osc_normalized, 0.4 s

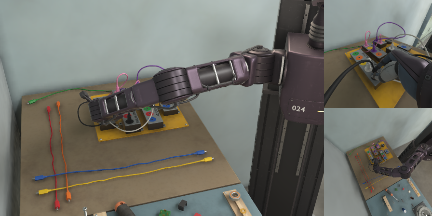R 112 -652 47, -33 -54 -77, -86 50 2, 1, tips 14 29 105, 15 48 106, 6 38 52, -8 36 47, -18 35 42. Base. Camera 1180 -175 829, -81 -21 -55, -24 97 -1

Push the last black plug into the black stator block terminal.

[0.000, 0.002, -0.018, 0.002, 0.000, 0.202, 1.00, 0.013, 0.081, -0.052, 0.013, -0.068, -0.052, 0.000, 0.000, 0.000, 0.000, 0.000, 0.000, 0.000, 0.000, 0.000, 0.000, 0.000, 0.000]
